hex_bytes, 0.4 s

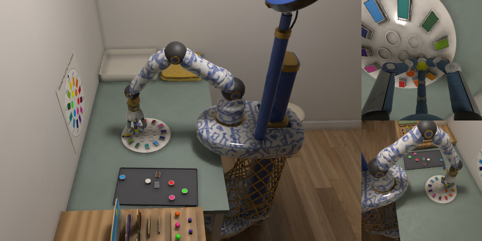R -237 1211 1265, 0 100 -1, -98 0 21, 21, tips 0 -19 146, 17 10 146, -15 9 146. Base. Camera 1262, 0 67 74, 100 0 0

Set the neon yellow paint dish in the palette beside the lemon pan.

8027F5885800800800F448008008008008008007F0804807800800800
